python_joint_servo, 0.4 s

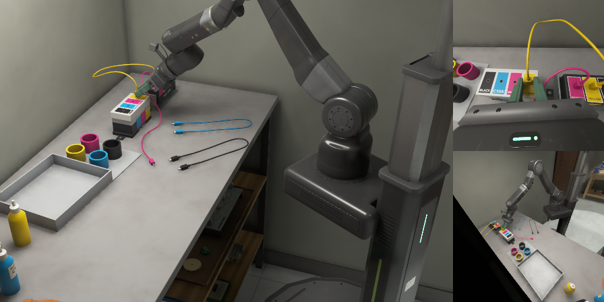R joints -15 52 71 62 19 -75, 740 214 947, 61 46 -65, 60 -80 0, 21. Torso joints 496. Base. Camera -735 1158 1810, 63 -57 -53, -67 -75 1
arm.servo_j([-0.257, 0.914, 1.232, 1.074, 0.339, -1.309])
arm.gripper.move(0.021)
torso.move(0.496)
base.move(0.000, 0.000, 0.000)

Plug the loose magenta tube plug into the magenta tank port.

arm.servo_j([-0.246, 0.862, 1.277, 1.061, 0.352, -1.302])
